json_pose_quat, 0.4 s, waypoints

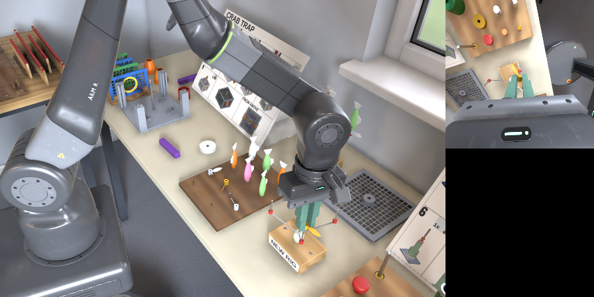R 504 -206 947, -1 -6 -100, -100 -1 1, 10. Base. Camera 168 -626 1548, 28 72 -64, 93 -36 1
{"arm": {"position": [0.504, -0.206, 0.947], "rotation": [0.023, 0.709, -0.704, 0.018], "gripper": 0.010}, "base": [0.000, 0.000, 0.000]}

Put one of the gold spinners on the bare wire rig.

{"arm": {"position": [0.504, -0.205, 0.941], "rotation": [0.042, 0.654, -0.754, 0.035], "gripper": 0.007}}
